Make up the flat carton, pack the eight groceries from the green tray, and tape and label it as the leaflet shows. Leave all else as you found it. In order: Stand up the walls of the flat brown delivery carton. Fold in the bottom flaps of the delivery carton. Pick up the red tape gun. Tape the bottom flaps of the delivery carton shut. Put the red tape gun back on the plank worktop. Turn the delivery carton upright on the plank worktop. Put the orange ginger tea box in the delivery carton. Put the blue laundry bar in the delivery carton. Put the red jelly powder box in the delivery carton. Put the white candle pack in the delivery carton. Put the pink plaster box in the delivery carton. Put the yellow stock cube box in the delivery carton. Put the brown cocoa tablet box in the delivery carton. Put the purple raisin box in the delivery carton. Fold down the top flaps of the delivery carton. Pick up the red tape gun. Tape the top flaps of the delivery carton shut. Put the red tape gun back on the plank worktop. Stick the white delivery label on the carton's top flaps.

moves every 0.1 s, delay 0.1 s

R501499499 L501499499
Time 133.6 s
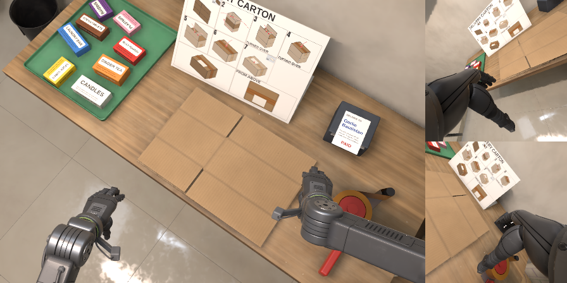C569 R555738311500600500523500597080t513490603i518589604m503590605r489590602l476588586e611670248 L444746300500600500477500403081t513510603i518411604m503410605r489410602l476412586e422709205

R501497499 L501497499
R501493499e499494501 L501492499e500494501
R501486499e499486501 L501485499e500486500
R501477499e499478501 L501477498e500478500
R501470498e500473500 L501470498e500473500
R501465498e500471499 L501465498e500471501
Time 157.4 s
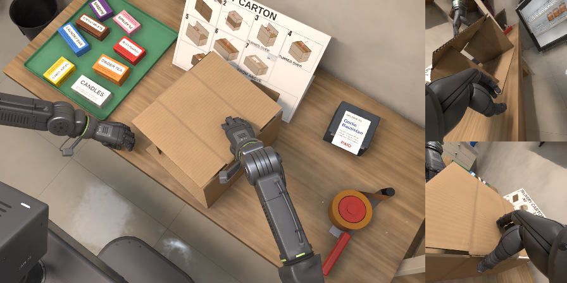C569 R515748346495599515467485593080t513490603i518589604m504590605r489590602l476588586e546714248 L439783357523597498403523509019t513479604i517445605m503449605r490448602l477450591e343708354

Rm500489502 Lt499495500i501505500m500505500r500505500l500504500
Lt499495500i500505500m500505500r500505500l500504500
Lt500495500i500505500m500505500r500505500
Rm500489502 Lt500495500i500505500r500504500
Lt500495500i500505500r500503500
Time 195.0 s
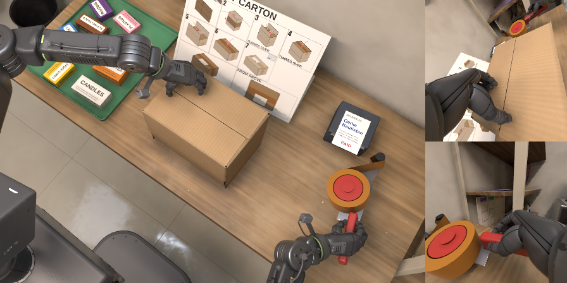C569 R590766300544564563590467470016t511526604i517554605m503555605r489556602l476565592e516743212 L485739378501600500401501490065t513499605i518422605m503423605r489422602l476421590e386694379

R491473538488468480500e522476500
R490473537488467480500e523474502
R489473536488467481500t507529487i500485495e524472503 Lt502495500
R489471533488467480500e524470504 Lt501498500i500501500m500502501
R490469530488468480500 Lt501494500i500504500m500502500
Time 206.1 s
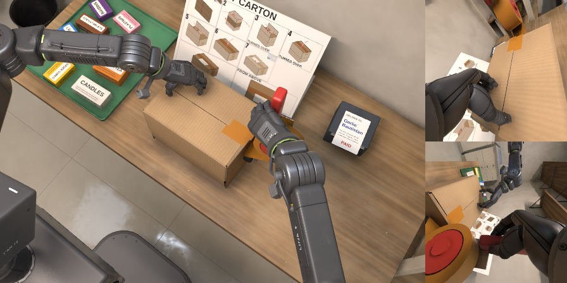C569 R532706343531575558420488559016t506521604i517548603m504552605r490554602l478557592e545687233 L485739378501600500401501490063t512499604i517425606m503422605r489422602l476421590e386694379

R494498503502500502500t511543478r500492497l499495499
Rt512544478
Rl498495499
Rt513544477i500492497
R498499503
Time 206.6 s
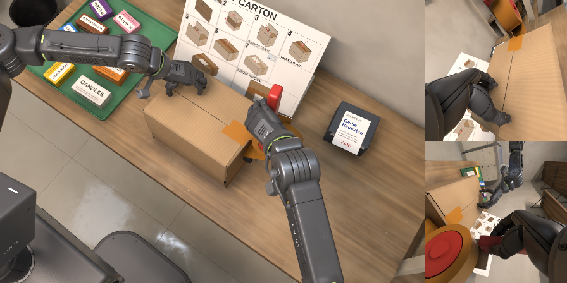C569 R531706344532575558420489559016t506521604i517547603m504552605r490554602l477558591e545687234 L485739378501600500401501490063t512499604i517425606m503422605r489422602l476421590e386694379

R501498508502499503500t514544477
R502495510l498495500
R501489508t514544476
R499484505502499503500
R497480502t514544476m500498499
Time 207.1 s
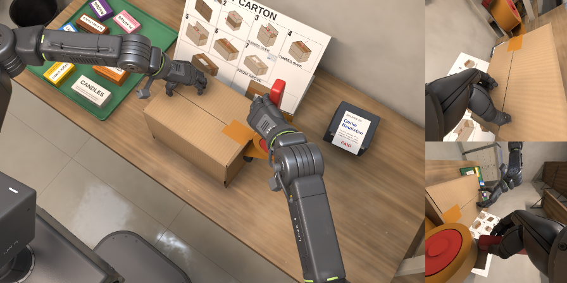C569 R533704346532575558419489558016t508521605i518548604m504552605r490554602l477558592e545686236 L485739378501600500401501490063t512499604i517425606m503422605r489422602l476421590e386694379

R496479502l498494499
R496478502t514544476
R496478502
R496478502
R496481502
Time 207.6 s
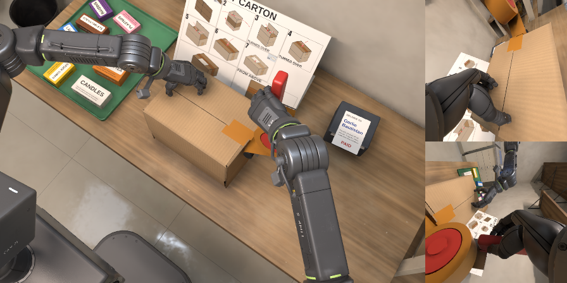C569 R532697346532575558419490558017t509520605i518548604m504552605r490554602l477557591e545684238 L485739378501600500401501490063t511499604i517425606m503422605r489422602l476421590e386694379

R497484502t514545475m499498499
R499489499
R504493494r500492496
R508497490i498491496
R511499487
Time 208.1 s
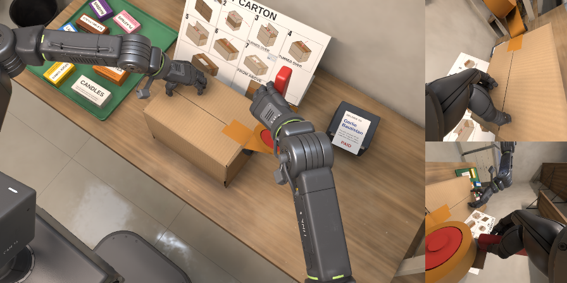C569 R533692345531575558419490558017t511522604i519549604m503553605r490554602l476557591e545682238 L485739378501600500401501490063t511499604i517425606m503422605r489422602l476421590e386694379

R513500486t512543476i498488495l499495500
R513500486i499485494r501493497l500495500
R508498490501500501500t509540477i500483493m501495498
R496494498498500497500t506538478i500480492m501494498l501495499
R486490504496500493500i500478491
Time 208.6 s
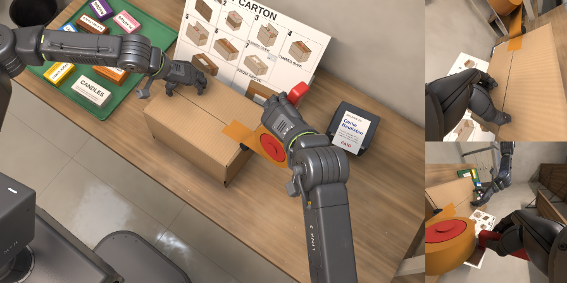C569 R538692340531575558419489557015t519527604i517556606m503554605r490553601l476553592e545683233 L485739378501600500401501489063t511499604i517425606m503422605r489422602l476421590e386694379

R479488509494500491500t502536480i499476491m500493498
R476488511494500490500
R475488511493500490500t500535480i498475489m500493497l501498500
R475491512493500489500e495478526
R474497514492499489500t495533481i498472488
